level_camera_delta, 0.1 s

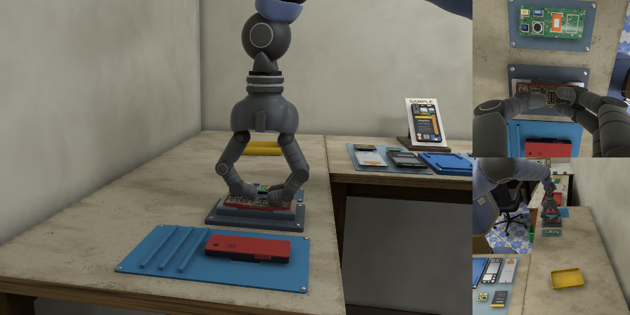R 46 218 635, 0 100 0, 98 0 -20, 16, tips 0 -20 159, 15 18 160, -15 19 161. Camera 251, 0 23 97, 100 -1 0

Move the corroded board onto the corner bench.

R500503501500500500501t500501500i500500500m500500500
